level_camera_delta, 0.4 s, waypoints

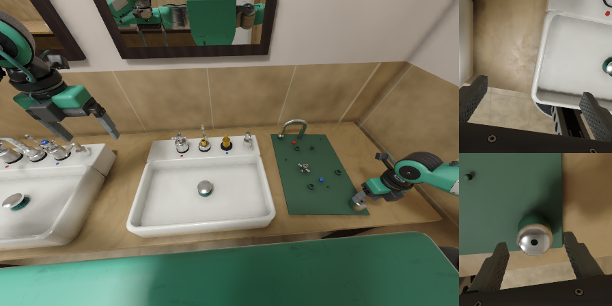R 515 556 236, 0 100 0, 100 0 9, 65. L -362 277 290, -1 100 0, 100 1 8, 110. Base. Camera 629, 0 77 64, 100 0 0

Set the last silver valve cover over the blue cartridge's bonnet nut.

R499538498500501500500 L500500500 B500500500
